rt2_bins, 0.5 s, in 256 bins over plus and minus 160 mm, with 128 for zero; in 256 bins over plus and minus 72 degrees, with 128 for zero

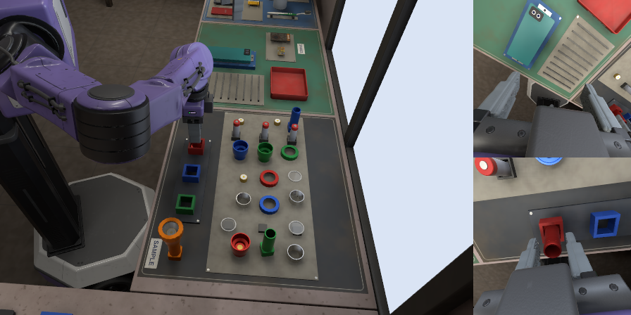R 376 -234 73, 0 0 -100, -34 -94 0, 41. L 581 82 230, 0 0 -100, 0 -100 0, 94. Base. Camera 224 -873 722, 26 60 -75, 94 -35 4

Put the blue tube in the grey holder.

0 206 126 153 128 128 104 143 128 128 128 128 128 128 0 128 128 128
